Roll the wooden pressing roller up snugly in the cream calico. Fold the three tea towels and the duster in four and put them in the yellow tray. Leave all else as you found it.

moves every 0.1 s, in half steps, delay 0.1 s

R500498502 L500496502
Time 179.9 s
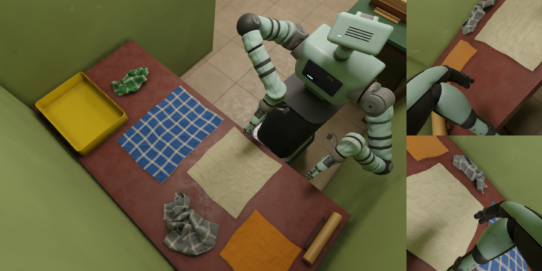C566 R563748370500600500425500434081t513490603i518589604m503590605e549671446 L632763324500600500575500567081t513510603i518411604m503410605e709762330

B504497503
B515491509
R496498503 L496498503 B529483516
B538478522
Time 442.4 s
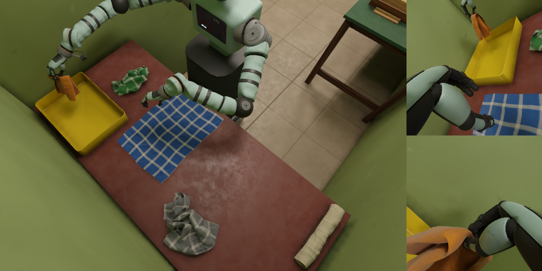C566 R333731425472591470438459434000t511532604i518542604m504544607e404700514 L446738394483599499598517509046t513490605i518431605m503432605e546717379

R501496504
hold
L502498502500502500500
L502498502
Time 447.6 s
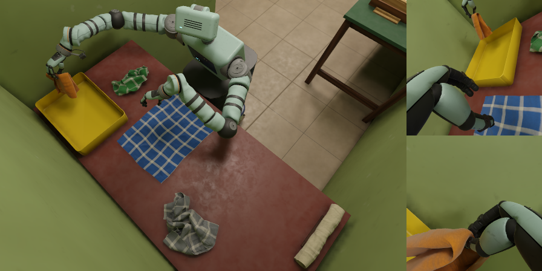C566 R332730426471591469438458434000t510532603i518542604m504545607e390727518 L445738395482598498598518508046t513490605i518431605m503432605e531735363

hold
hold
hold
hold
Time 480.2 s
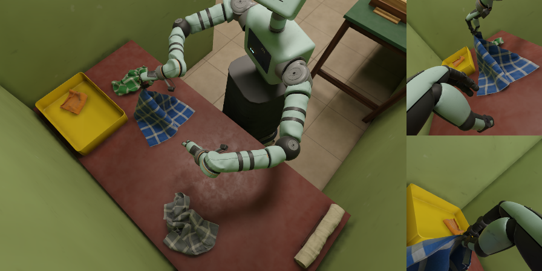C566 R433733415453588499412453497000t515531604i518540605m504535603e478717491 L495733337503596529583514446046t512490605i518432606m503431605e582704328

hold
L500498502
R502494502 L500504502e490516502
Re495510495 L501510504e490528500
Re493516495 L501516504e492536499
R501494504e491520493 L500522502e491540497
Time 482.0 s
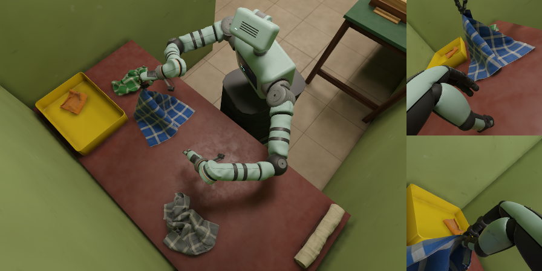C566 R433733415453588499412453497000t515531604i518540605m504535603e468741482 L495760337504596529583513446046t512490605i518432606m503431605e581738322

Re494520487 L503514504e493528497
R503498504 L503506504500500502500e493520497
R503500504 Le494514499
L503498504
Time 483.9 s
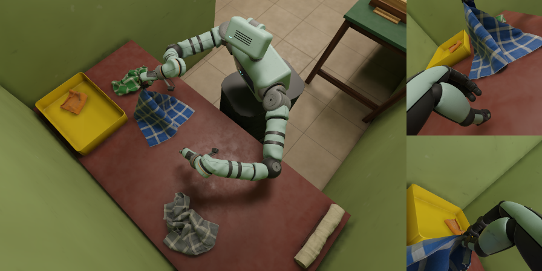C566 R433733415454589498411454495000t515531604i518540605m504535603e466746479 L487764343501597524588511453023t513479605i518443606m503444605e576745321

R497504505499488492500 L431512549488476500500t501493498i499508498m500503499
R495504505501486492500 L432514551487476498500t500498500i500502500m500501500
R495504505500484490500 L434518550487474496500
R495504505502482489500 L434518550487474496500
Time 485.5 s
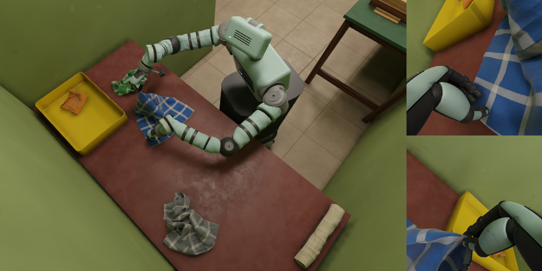C566 R425742415486599490420483442000t514531604i518540605m504536603e464746492 L443788372505600500600495503015t513475605i518447606m503447605e534749346

hold
L502496502
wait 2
L502496500
hold
L504496499
hold
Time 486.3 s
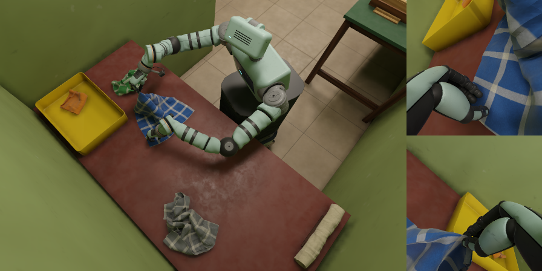C566 R425742415486598489421483441000t514531604i518540605m504536603e464746492 L443789372505600500600495502015t513475605i518447606m503447605e534749346

hold
hold
L502502502500498500500
L502508502
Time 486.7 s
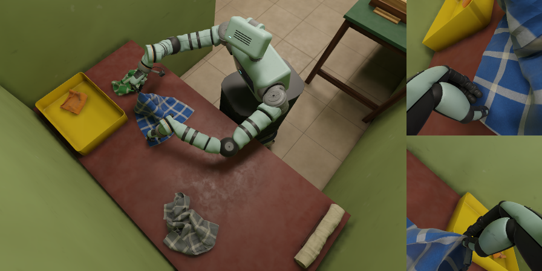C566 R425742415486598489421483441000t514531604i518540605m504536603e464746492 L443789372505600500600495503015t513475605i518447606m503447605e534749346

L502506502
L502500502502500500500
hold
hold
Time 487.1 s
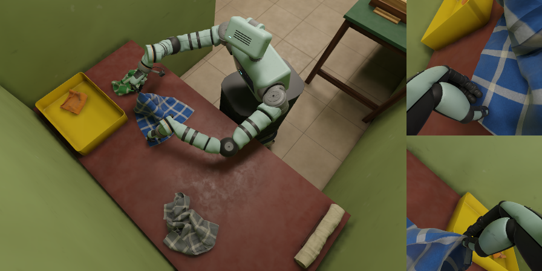C566 R425742415486598489421483441000t514531604i518540605m504536603e464746492 L443790372505600501600495503015t513475605i518447606m503447605e534750346

hold
L504498499
L504500499
L502500502
hold
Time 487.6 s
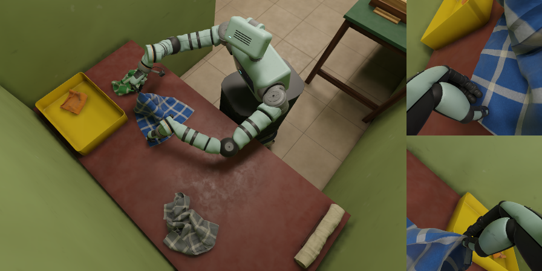C566 R425742415486598489421483441000t514531604i518540605m504536603e464746492 L443790372505600501600495503015t513475605i518447605m503447605e534750346

L502500502
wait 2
R502498500 L501500496500498500500
R503500495500498500500 L498500490500496500500m501500500
R503502491500496500500 L495500481500496500500i500499500
R502502487500494500500 L492500475500494500500
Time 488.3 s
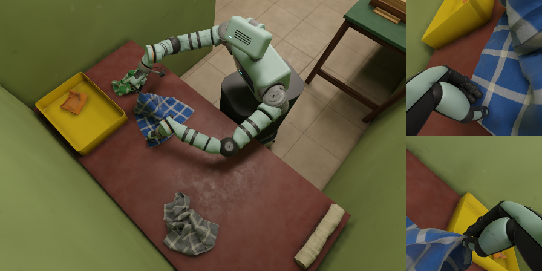C566 R426743415486598489421483441000t514531604i518540605m504536603e464747492 L443791371505600501600495505015t513475605i518448605m503447605e534750346

R504502487500494500500 L491500471498492500500i500498500
R504502487502494502500 L491500469498492500500
R504502487502494502500 L491500469500492500500m499498501
R503502485500494500500 L493500469500492500500i500497501
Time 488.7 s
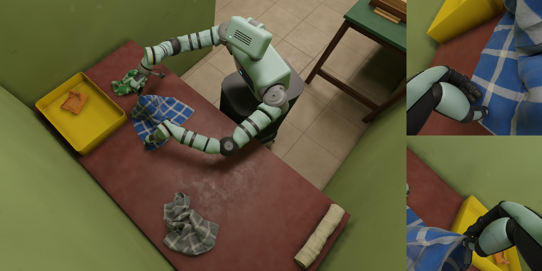C566 R426744412487599489424483437000t514531604i518540605m504536603e464747490 L440791365505600501599495510014t513475605i518448605m504448605e533750347

R503502485500494500500 L494500468500492498500
R503502485500494500500 L494500468500492498500
R503502485500492500500 L496500468498492500500
R505502485500492500500 L498500468498492500500m500498501
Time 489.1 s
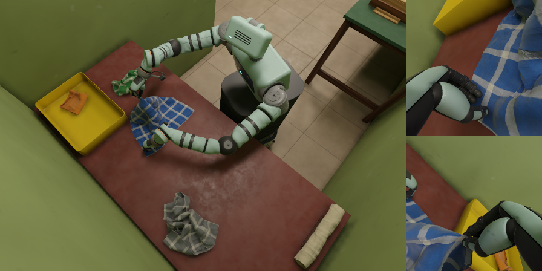C566 R426745408487599489427483433000t514531604i518540605m504536603e465747487 L438791358506600501599494516015t513475605i518447605m503447605e532749348

R505500483498494500500 L500500467500490500500
R505500483498494500500 L500500467500490500500
R505502485500492500500 L502500467500492500500
R503502485500492500500 L504500467500492500500
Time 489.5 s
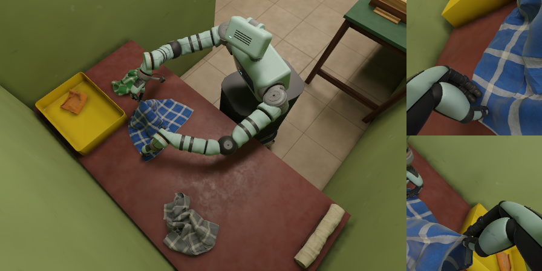C566 R427746404488599488431483430000t513531604i518539605m504536603e465748485 L438791351505600501597495522015t513475605i518447605m503447605e532748348

R503502485500494500500 L504500467500490500500
R505502485500494500500 L505500469498490500500
R505502483500492500500 L507500468498492500500
R505500485500494500500 L508500466500492500500
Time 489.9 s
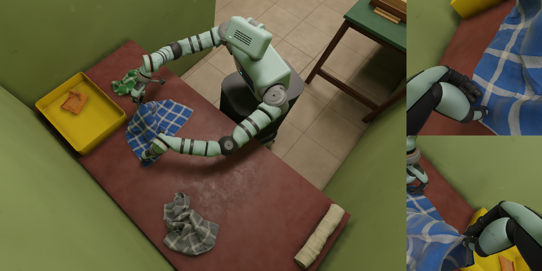C566 R427747401489599487434483427000t513531604i518539605m504536603e466748483 L438791345505600501596495528016t513475605i518446605m503447605e533748347

R505500485500494500500 L509500468500490500500i500499501
R505502485500492500500 L509500468500490498500
R505502485500492500500 L511500468500492498500
R505502485500494500500 L511502470500492500500i500499500
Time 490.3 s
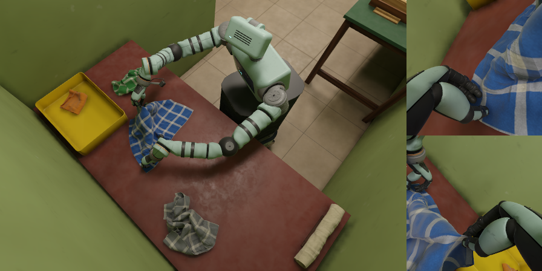C566 R428748397489599487438483423000t513532604i518539605m504536603e466748481 L439790338505600502594495534016t513475605i518447606m503446605e533747346

R505502485500494500500 L513502469500492500500
R505502485500494502500 L515500469500492500500
R507502484500494502500 L515500469500492500500
R505502485500494500500 L515500471500492500500
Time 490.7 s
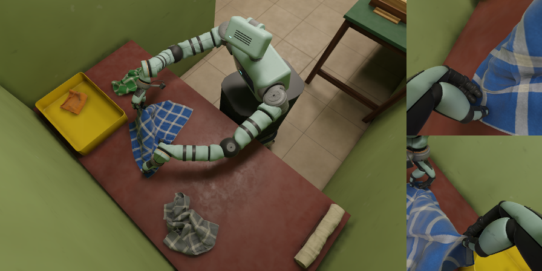C566 R429749394490599487442483420000t513532604i518539605m504536603e467748478 L441791331505600502592495539016t513475605i518447606m503446605e535747344

R504502487500494500500 L516500473500492498500
R506502489498494500500 L514500477500494498500
R505502493 L510500486500496500500
Li500499500
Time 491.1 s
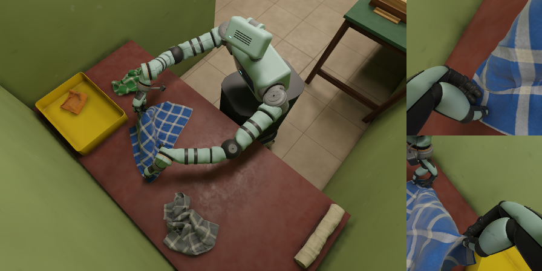C566 R430750390490599486446483418000t513532604i518539605m504536603e468748476 L443791325505600502590494544016t513475605i518447605m503446605e536747343

L504500499m500500501
hold
hold
Lm500499500
hold
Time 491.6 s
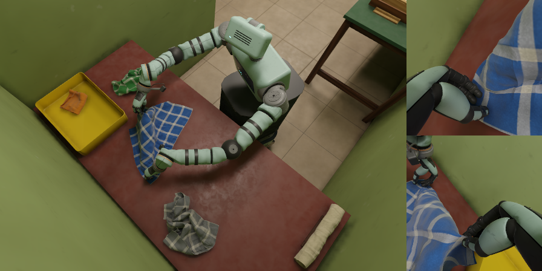C566 R430751390490598485446483418000t513532604i518539605m504536603e468748476 L444791325505600502589495545015t513475605i518447605m504447605e537747342

L502496502
L504488501t500505499i500493500m500492500
L507478503498500502500t500511500i500486500m500485500
L516460507499496504500t500516500i500484500m500484500
L527442514499494504500t500513500
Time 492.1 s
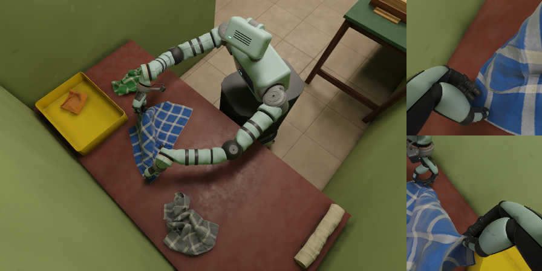C566 R430751390490598486446483418000t513532604i518539605m504536603e468748476 L444789324504600502589495545026t513479604i518440605m503440605e537746341

L543438525497488505500
L558446539496480503500
L566460551498474502500
L567472559500472500500
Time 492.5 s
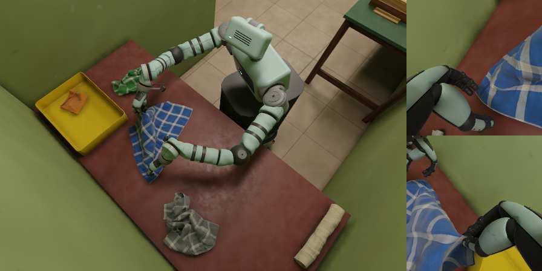C566 R430751390490598486446483418000t513532604i518539605m504536603e468748476 L452777330501600500585500553049t513491604i518429605m503429605e546743334

L563486568502472500500
L554496576502474500500
L546502577502476498500
L537504573500478498500e480486512
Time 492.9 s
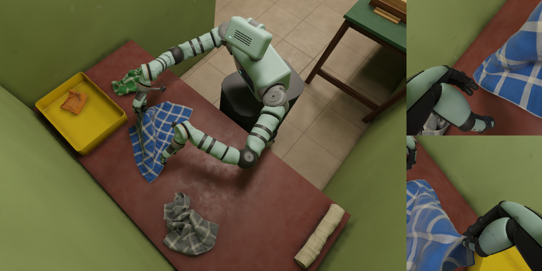C566 R430751390490598486446483418000t513532604i518539605m504536603e468748476 L465774344499600500572501570050t513492604i518429605m503429605e551741330

L526506558500484498500
L518506544502490498500
L511504527502494498500
L504498511
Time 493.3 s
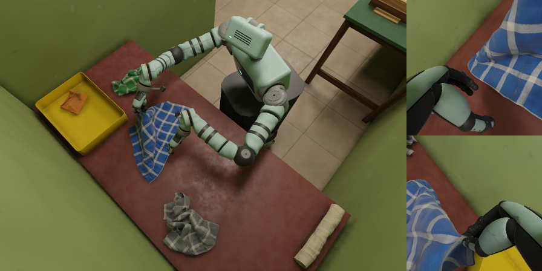C566 R430751390490598486446483418000t513532604i518539605m504536603e468748476 L471776357500600500562501578050t513492604i518429605m503429605e548738332

hold
hold
R501496504 L495498507500496500500t500503500i500497500m500497500
R497496507502498500500 L488500512500490500500t500504500
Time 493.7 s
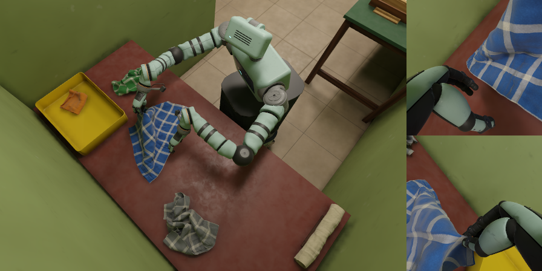C566 R430751390490598486446483418000t513532604i518539605m504536603e468748476 L472776358500600500562500579050t513492604i518429605m503429605e547738333

R493498509502496500500 L477504518500482500500m500497500
R490498510502496498500 L468508524500478500500
R484500511504494497500 L462518529500476500500
R480502514506492497500 L461528531500478500500
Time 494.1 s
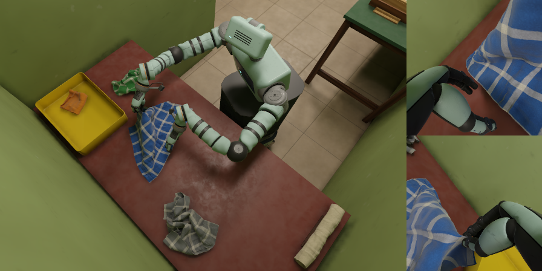C566 R428751391492599487447484416000t513532604i518539605m504536603e468747477 L466778361501600500552500586056t513495604i518427605m503426605e540737338

R480502512506490497500 L468532528498486502500
R479502510506490497500 L479534522498494502500
R485504507506494497500i495476485 L489528516
R493502505504496499500 L495518509
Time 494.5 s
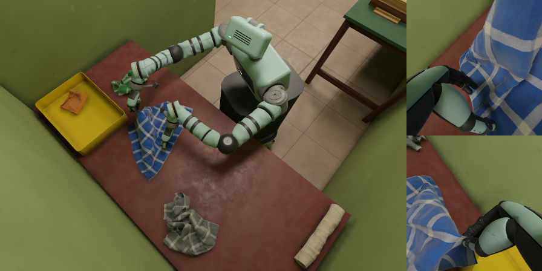C566 R423752394495599490453489412000t513532604i518539605m504536603e467744475 L459785367501600500541500591056t513495604i518426605m503426605e532740347

R498498502502498500500 L501508504
hold
hold
hold
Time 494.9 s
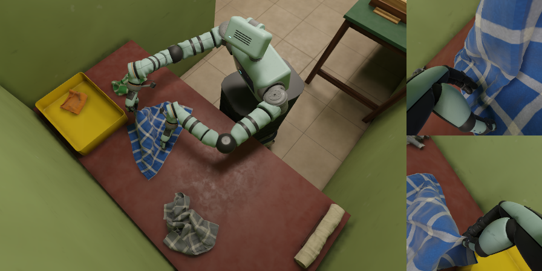C566 R421753394496600492454491411000t513532604i518539604m504536603e468743474 L458788368500600500541500591056t513495604i518426605m503426605e531742348

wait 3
L502504500
L502508500502498500500
L502504502
L502500502500500502500
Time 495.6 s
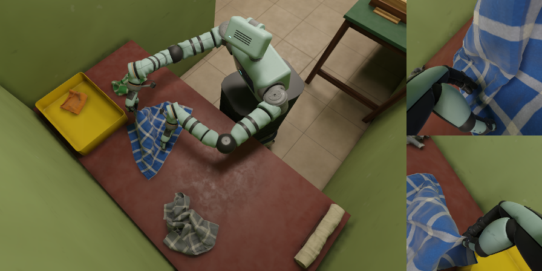C566 R421753394496600492454491412000t513532604i518539604m504536603e468743475 L458790368500600500541499591056t513495604i518426605m503426605e531743348

hold
hold
hold
L502498502
hold
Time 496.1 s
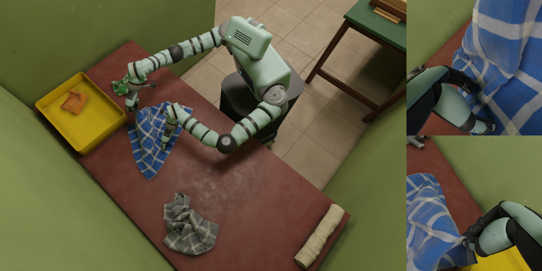C566 R421753394496600492454491412000t513532604i518539604m504536603e468743475 L458790368500600501541500591056t513495604i518426605m503426605e531744348

L502500502
hold
L502500502
hold
hold
L502502500
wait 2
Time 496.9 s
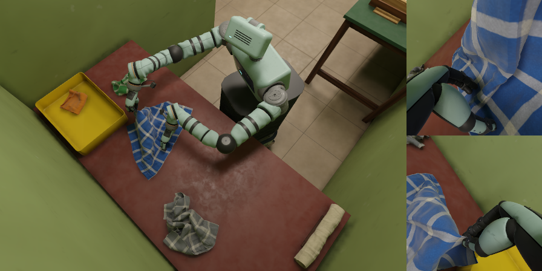C566 R421753394496600492454491412000t513532604i518539604m504536603e468743474 L458791368499600500541500591057t513495604i518426605m503426605e531744348

R502498502 Li500499500
Lt500497500i500503500m500503501
L502500502t500494500i500505500m500505501
hold
Lt500495500i500505500m500505500
Lt500495500i500505500m500505500
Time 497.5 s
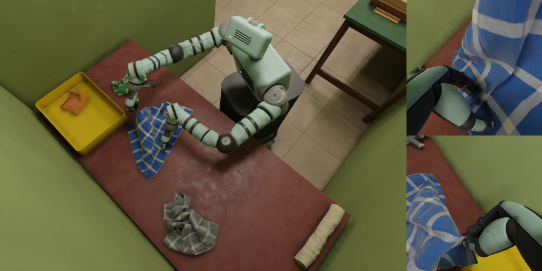C566 R421753394496600492454491412000t513532604i518539604m504536603e468743475 L458791368499600500541500591048t513491604i518431605m503429605e531744348

Li500505500m500505500
R502496502 Lt500496500i500505500m500505500
Lt500496500i500505500m500505500
Lt500496500i500505500m500505500
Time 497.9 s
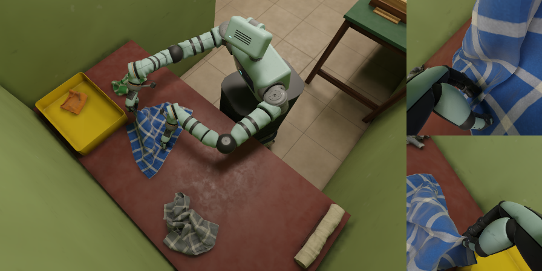C566 R421753394496600492454491412000t513532604i518539604m504536603e468743475 L458791368499600500541500591039t513487604i518436605m503435605e531744348

Lt500496500i500505500m500504500
Lt500496500i500505500m500504500
Lt500496500i500505500m500504500
Lt500495500i500505500m500504500
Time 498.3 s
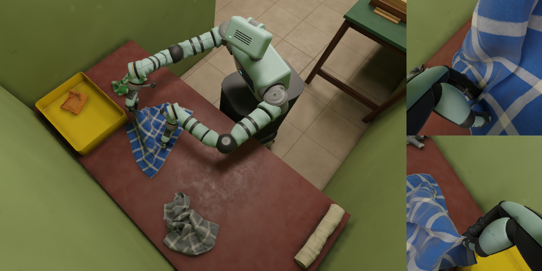C566 R421753394496600492454491412000t513532604i518539604m504536603e468743475 L458791368499600500541500591031t513484605i518441605m503440605e531744348

Lt500495500i500505500m500504500
Lt500495500i500505500m500504501
Lt500495500i500506500m500504501
Lt500495500i500506500m500505500
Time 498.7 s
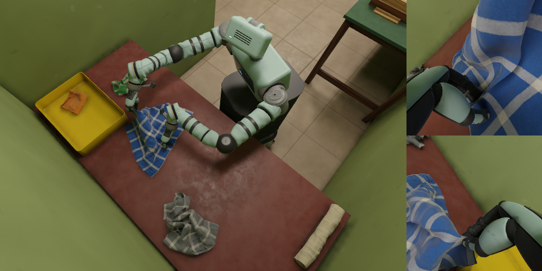C566 R421753394496600492454491412000t513532604i518539604m504536603e468743475 L458791368499600500541500591021t513479605i518447606m503445605e531744348

Lt500495500i500506500m500505500
Lt500495500i500506500m500505500
Lt500494500i500506500m500505500
Lt500494500i500507499m500505500
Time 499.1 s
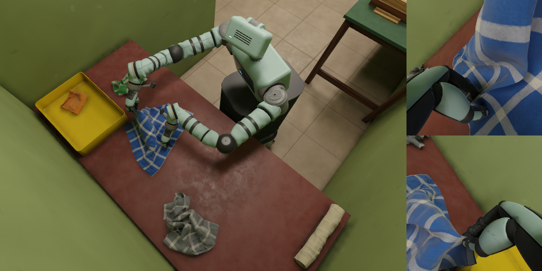C566 R421753394496600492454491412000t513532604i518539604m504536603e468743475 L458791368499600500541500591011t513475605i518453606m503451605e531744348

Lt500493499i500508498m500505500
Lt500492499m500505500
Lt500497499i500502499m500506500
Lm500506499
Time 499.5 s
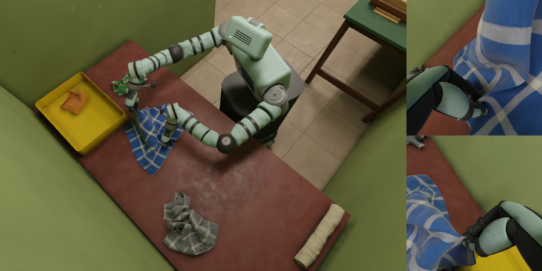C566 R421753394496600492454491412000t513532604i518539604m504536603e468743475 L458791368499600501541500591004t513473606i519457606m503455606e531744348

Lt500495498i499502499
L504500501t501481494i498510496m500504497
Lt503469486i497519491m501508495
L502500502t504462478i497524486m501511492
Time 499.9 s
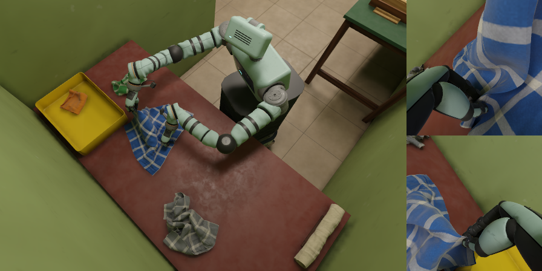C566 R421753394496600492454491412000t513532604i518539604m504536603e468743475 L458791368500600501541500591000t514470605i517458605m503459605e531744348

Lm501511493
L502502502
hold
Lt504463479i497524486
hold
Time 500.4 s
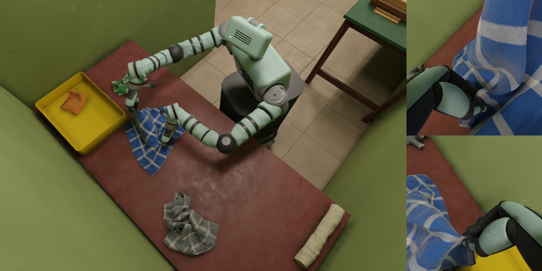C566 R421753394496600492454491412000t513532604i518539604m504536603e468743475 L458791368499600501541500591000t514469605i518458605m504459605e531744348

hold
Li497525485
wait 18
L504494499
L506490499
L506484499m501511493
L508476499t504463478
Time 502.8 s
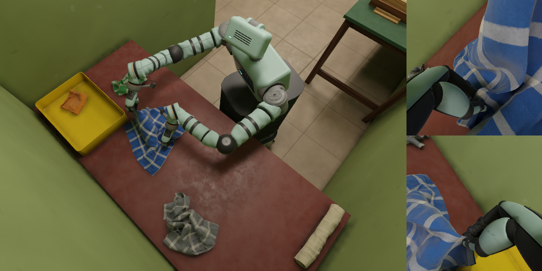C566 R421753394496600492454491412000t513532604i518539604m504536603e468743475 L458789368500600501541500591000t514469605i518458605m504459604e531743347

L510468498498500498500
L512466498
L510468498m502510494
L508474499
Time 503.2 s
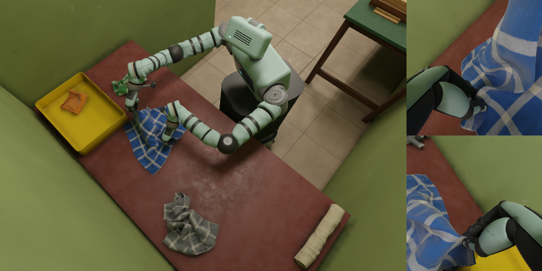C566 R421753394496600492454491412000t513532604i518539604m504536603e468743475 L460783367500600500541500591000t514469605i518458605m503461604e532739346

L508480499
L506484499
L504490501
hold
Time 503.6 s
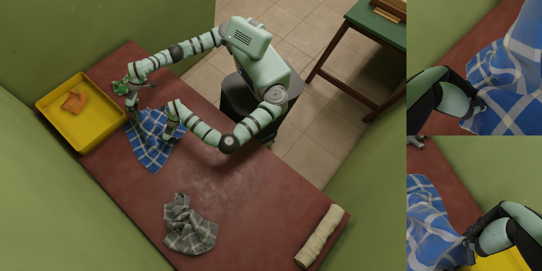C566 R421753394496600492454491412000t513532604i518539604m504536603e468743475 L461780367500600500541500591000t514469605i518458605m503461604e532737345

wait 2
L506490499500502500500
R505498505500502500500 L510482498500504500500
R505498507500506500500 L515474495498508500500
R506500509500508500500 L519466493498510502500
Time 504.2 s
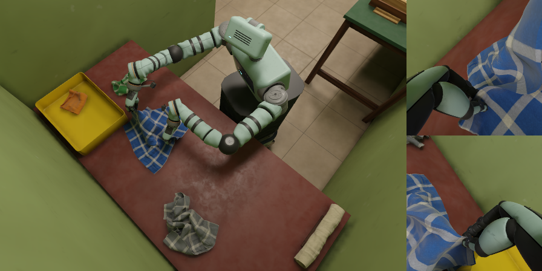C566 R422753394496600492454491412000t513532604i518539604m504536603e467744475 L462779366500600500542500591000t514469605i518458605m503461604e533736344

R508502511500508500500 L523460490498510502500
R508502511500508500500 L527458489498512500500
R508502511500510500500 L527458489496512501500
R508502513500510500500 L528456487496512503500
